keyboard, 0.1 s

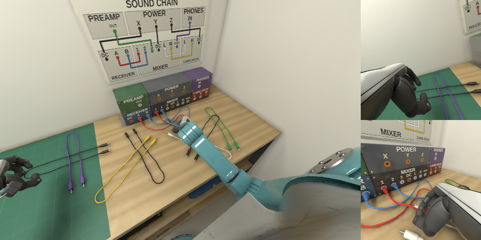R -24 503 449, -53 79 31, 51 0 86, 0, tips 19 37 106, 21 45 102, 6 44 68. L -436 394 175, 4 88 47, 74 29 -61, 12, tips 17 -28 107, 17 -66 108, 6 -44 74. Base. Head -31 45. Camera 512, 0 71 71, 100 0 0

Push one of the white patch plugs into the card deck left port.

R> r7 thumb 0 -2 3 index -1 2 2 middle 0 0 -1 L> x1
